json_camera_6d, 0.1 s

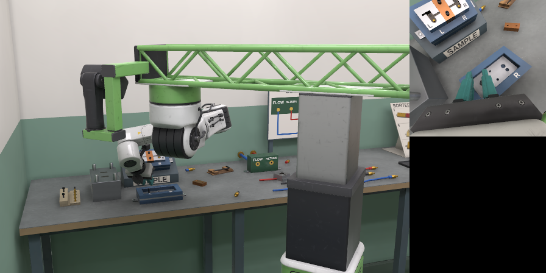R -226 175 1767, 18 49 85, 97 5 -24, 22. Base. Camera 1455, -1 -98 -22
{"arm": {"position": [-0.226, 0.175, 1.767], "rotation": [0.155, -0.872, 0.465, 0.971, 0.047, -0.236], "gripper": 0.022}, "base": [0.000, 0.000, 0.000]}

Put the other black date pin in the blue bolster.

{"arm": {"position": [-0.256, 0.140, 1.761], "rotation": [0.132, -0.869, 0.477, 0.978, 0.036, -0.203], "gripper": 0.022}, "base": [0.000, 0.000, 0.000]}
